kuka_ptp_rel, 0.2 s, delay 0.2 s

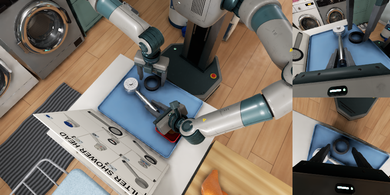R joints 103 2 -97 95 -78 83 -113, 519 113 44, 0 0 -100, -40 92 0, 92. L joints -66 133 40 93 -4 49 -104, 609 191 26, -6 -82 -58, -100 7 0, 26. Torso joints 533. Base. Camera 836 433 806, -28 -33 -90, -70 71 -4

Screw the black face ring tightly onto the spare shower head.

R: PTP_REL {A1 -0.31, A2 -0.11, A3 -0.23, A4 -0.13, A5 -0.32, A6 -0.22, A7 -0.01}
L: GRIP(0.2)
